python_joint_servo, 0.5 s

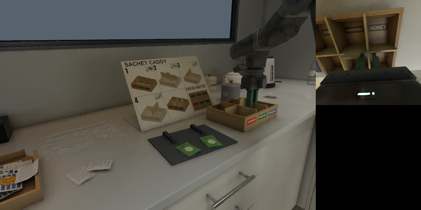R joints 63 44 58 0 78 -34, 271 -571 961, -1 0 -100, -49 -87 0, 22. Torso joints 385. Base. Camera 286 269 1203, 44 -85 -29, -89 -45 -5
arm.servo_j([1.106, 0.766, 1.016, -0.008, 1.362, -0.587])
arm.gripper.move(0.022)
torso.move(0.385)
base.move(0.000, 0.000, 0.000)

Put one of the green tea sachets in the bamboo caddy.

arm.servo_j([1.070, 0.625, 1.070, -0.010, 1.361, -0.522])
